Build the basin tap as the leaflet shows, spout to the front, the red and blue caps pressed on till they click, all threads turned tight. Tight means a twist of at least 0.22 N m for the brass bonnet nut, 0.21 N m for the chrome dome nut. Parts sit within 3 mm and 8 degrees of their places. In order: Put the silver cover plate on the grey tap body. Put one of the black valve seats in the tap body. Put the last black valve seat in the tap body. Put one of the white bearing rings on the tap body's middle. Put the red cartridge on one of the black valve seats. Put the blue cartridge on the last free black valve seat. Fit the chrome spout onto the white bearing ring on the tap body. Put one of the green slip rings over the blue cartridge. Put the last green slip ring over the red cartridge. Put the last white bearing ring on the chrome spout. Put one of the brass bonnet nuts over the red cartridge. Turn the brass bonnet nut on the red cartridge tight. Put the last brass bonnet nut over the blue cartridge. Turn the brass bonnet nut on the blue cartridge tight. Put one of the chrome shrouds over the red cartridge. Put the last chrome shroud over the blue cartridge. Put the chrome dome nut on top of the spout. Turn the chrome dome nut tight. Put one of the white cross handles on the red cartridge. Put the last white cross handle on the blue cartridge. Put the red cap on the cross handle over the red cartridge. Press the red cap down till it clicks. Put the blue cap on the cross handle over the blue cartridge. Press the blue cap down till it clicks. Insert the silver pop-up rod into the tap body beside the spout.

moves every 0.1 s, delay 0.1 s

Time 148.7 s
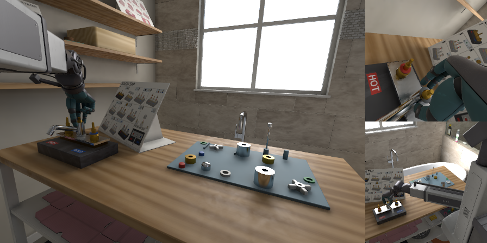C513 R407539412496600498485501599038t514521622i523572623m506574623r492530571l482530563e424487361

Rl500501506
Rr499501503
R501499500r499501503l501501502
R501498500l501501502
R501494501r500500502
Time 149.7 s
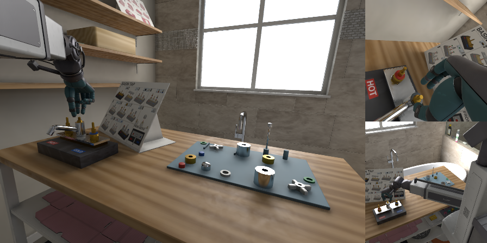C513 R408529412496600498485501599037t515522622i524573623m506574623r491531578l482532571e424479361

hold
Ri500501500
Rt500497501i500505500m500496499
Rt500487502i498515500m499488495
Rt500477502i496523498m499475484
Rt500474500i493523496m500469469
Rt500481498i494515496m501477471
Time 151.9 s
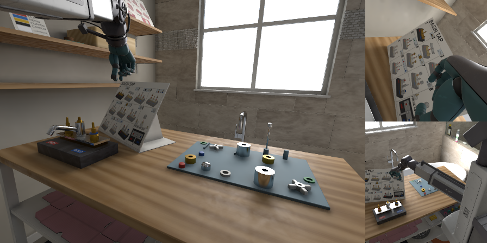C513 R449500421496600499500501600023t516518606i517576605m506537587r491531578l482532571e457454369

R552497511500505499500t500502499i500497499m500500499l501500500
R553500512500505499500t500507498i501491497m500499496r500499497l501500497
R553501512500504499500t500501499i500499500m499500500r499500500l501500500
R552501511500504499500t501505498i501495499m500499500r500500499l501500499
R551500511500505499500t500498500i499503501m500500502r500500501l500501502
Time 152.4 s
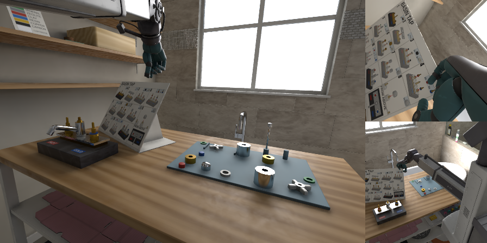C513 R477499426496600499508501600014t516524604i517570604m506536585r491531577l482532569e479453375

R551500511500505499500
R552501512500504499500m500501501
R552502512501504499500
R551504511501505499500
R547515509500506500500l501500500
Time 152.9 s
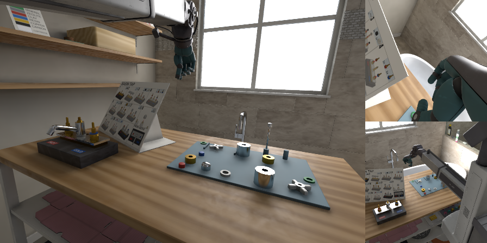C513 R505499432497600500516501599017t517523604i517573605m506536587r491531578l481533570e500454381

R540527508500506500500
R529538506500505499500
R519546504500505499500
R512550502500505499500
R510551502501504499500
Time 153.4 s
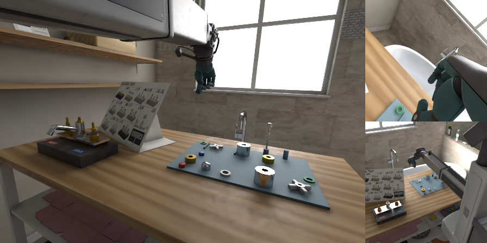C513 R522518436497600499526501596017t517523604i517573605m506536587r491531578l482532570e510472385

R509551502501504499500
R508551501500505499500
R508551501500505500500
R508550501500504500500
R507546501500503499500
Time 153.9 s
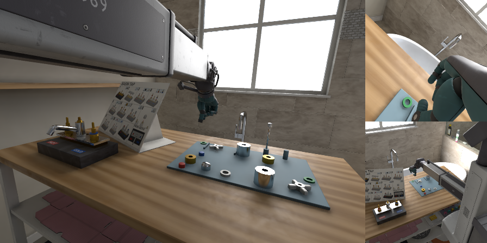C513 R526544436498600500534501594017t517523604i517573605m506536587r491531578l482532570e511491386

R505539500500502499500
R503523500
hold
R501500499
hold
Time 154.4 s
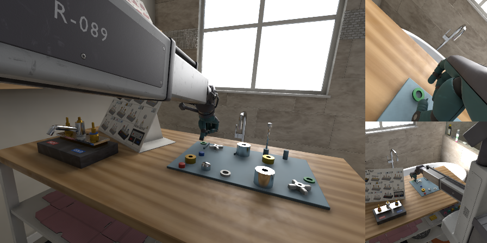C513 R528560437499600500536501593017t517523604i517573605m506536587r491531578l482532570e512506386

hold
hold
hold
R500499500
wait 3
R501508500
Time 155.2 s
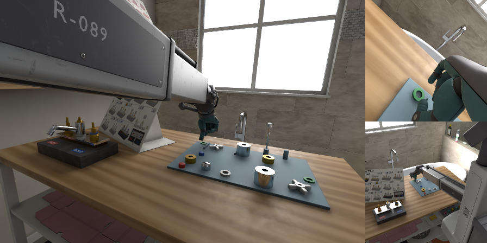C513 R527560436499600500536501593017t517523604i517573605m506536587r491531578l482532570e512505386

R501516500
R501515500
R501510500
R501507500
R501505500
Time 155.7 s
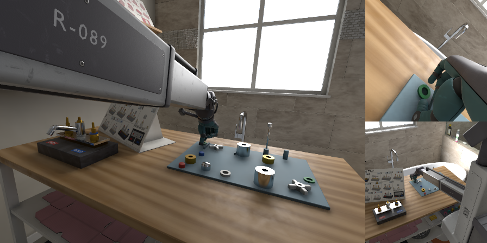C513 R528566437499600500536501593017t517523604i517573605m506536587r491531578l482532570e512511387

R501503500
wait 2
Rt501500500
Rt501501500i500499500
Rt501505500i501496500
hold
Ri500500501
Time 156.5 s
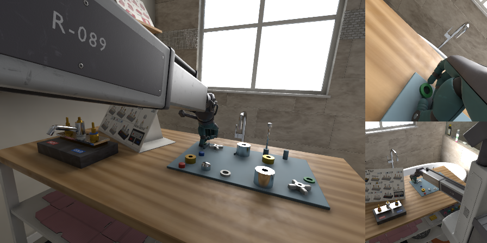C513 R528567437499600500536501593014t517525604i517571605m506536587r491531578l482532570e512511387

hold
Rt500503500
hold
hold
Rt501502500i500501500
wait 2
Rt500502500
hold
Rt500502500
hold
Rt500502500
Rt500500501
Rt500499499i500497499m500500499r500500499
Rt501502498i501494498m500498496r500499496l501499497
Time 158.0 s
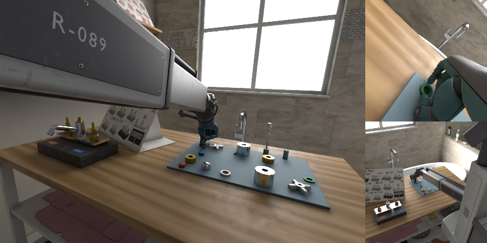C513 R528567437499600500536501593009t517530604i517571605m506536587r491531578l482532570e512512387

Rt501504498i501493497m500498496l502499496
R500499499i501493498m500498496r500499496
R500496499m500498496r500499496l502500496
R500491499m500498496r500499496l501499496
R499481499t500503499i501494498m500499496r500499496l501499496
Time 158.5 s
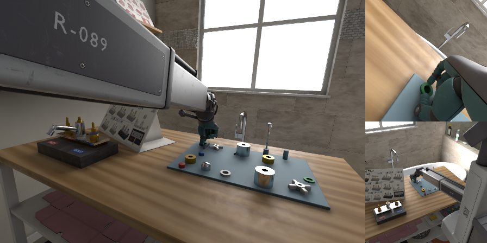C513 R528566437499600500536501593004t518531603i518568604m506533580r492529573l483531564e512510387

R498471499500499500500t500505498m500499496r500499496l501499496
R495460499500498500500t500506498i500495499m500499496r500499496l501500497
R493452499500497500500m500499496r500499496l500500497
R493448499500496500500t501506497m500499496r500499496
R493447499500496501500t501505498i501495498r500500496l500501498
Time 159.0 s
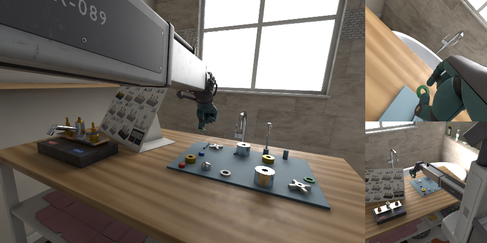C513 R524544436499600500532500595000t518536602i518563604m507532573r492528567l483530558e510491386

R492447499500497501500t500503500i500496499m500500497
R492448499500497500500t499495503i500500501m500505514r499504512l499502513
R494458499500497500500t499497503i500498501
R498480499t499501502i500497501
R501496500i501496500
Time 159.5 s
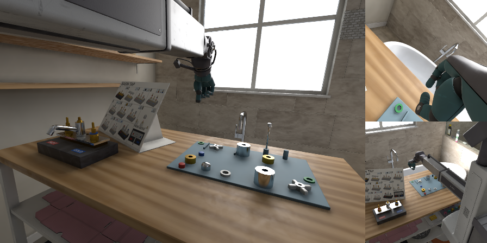C513 R520521436499600500528500596000t517536604i519559604m507536586r491532578l482532569e508472385

Rt500504500i500496499
R501500500t501503500i501495499
R502501499t500496500i499504501
R505506500500499500500t500492500i499509502
R508515500500498500500t500489501i498512502
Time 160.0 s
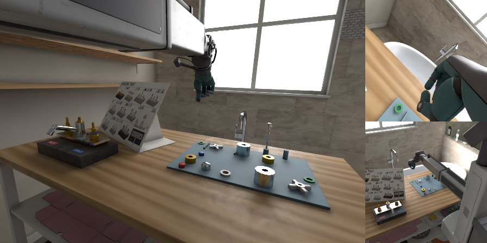C513 R521521436499600500528501596000t517537604i519558604m507536586r491532579l482532570e508472385

R507529500500497500500t499489500i498511501
R505540500500497500500t499491500i499509500
R505544500500497500500
R505544500500497500500t500497500
R504544500500497500500
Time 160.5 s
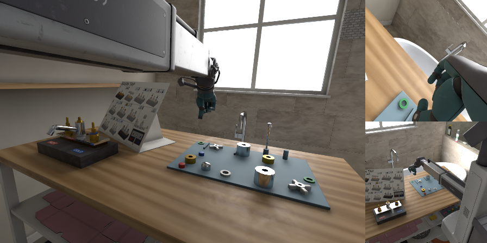C513 R524540436499600499522501598016t516523604i517573605m507536586r491532579l482532570e512486385

R503543500
R503538500501498500500
R502529499
R501516499
hold
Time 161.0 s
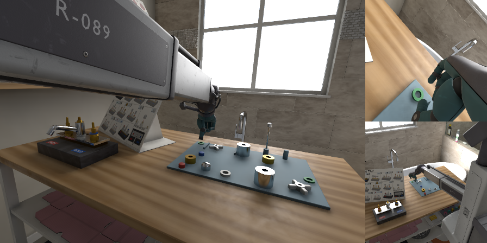C513 R525560436499600500519500598017t517523604i517573605m507536586r491532579l482532570e514505385

hold
R501507501
R501515502499500501500
R501515501
R501510500500500500500
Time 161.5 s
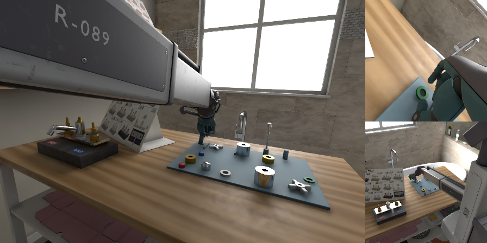C513 R525565436498600499519501598017t517523604i517573605m507536586r491532579l482532570e514509386

R500507500
R500506500
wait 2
R501501500
R501500500t500501500i499499501
Rt501505500i500496501
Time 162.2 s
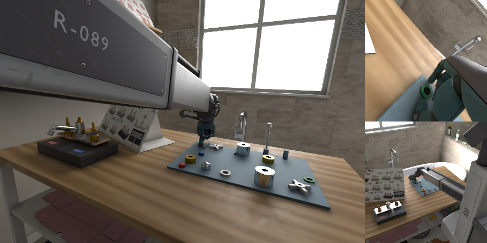C513 R525567437499600500519500598017t517523604i517573605m507536586r491532579l482532570e514511386

R501500499
Ri501495500
Rt500502500i501495500
Rt500502500i501495500
Ri500495499
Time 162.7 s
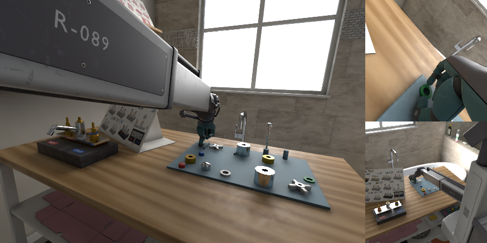C513 R525567436499600500519501598009t517528604i518567605m507536586r491532579l482532570e514511386

Rt500502500i500495499
Rt500503500i501495499
Rt500499499i500499499
Rt500502498i500498499m500499499r500499498l501500499
Rt500504497i500497498m500498496r500499496l501499496
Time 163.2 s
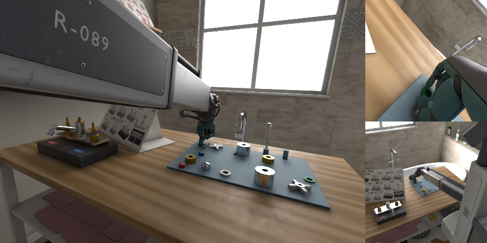C513 R525567436499600499519501598006t517529604i518563604m507536586r491532579l482532570e514511386

R501499500t500502499i500499500m500498496
R501496500t500502499i500497499m500498496r500499496l501499496
R501491500m500498496r500499496l501500497
R500482500500499500500i501496498m500499496r500499496l501500497
R498473500t500502499m500499497r500499496
